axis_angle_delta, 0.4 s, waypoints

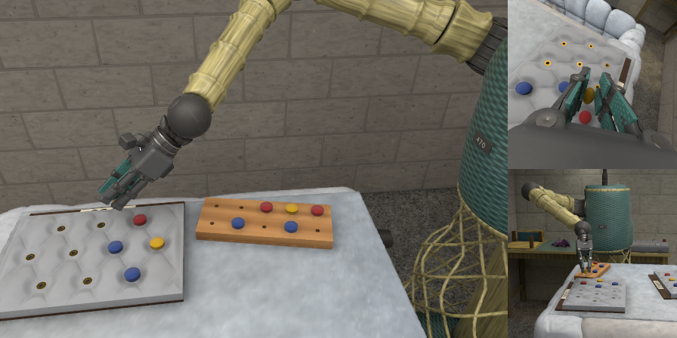R 979 8 128, 73 19 -66, 24 -97 -1, 19. Camera 750 689 681, -7 -80 -60, -100 9 0

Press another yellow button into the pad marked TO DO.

position: 6.5 -0.6 -2.6; rotation: 0.05 -0.19 -0.98 1.4; gripper: 0.0
